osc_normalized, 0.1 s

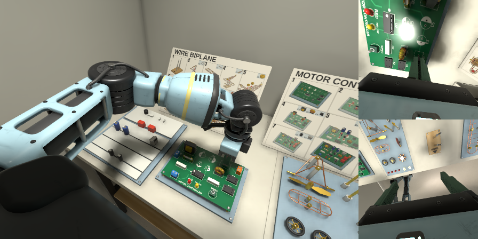R 413 -384 324, 0 0 -100, 0 -100 0, 110. L 520 73 43, 0 0 -100, 100 2 0, 4. Base. Head 31 41. Camera 173 44 489, 64 39 -66, 52 -85 0

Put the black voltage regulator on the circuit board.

[0.000, 0.000, 0.000, 0.000, 0.000, 0.000, -1.00, 0.000, 0.000, -0.014, 0.000, 0.000, 0.000, 1.00, 0.000, 0.000, 0.000, 0.000, 0.000]
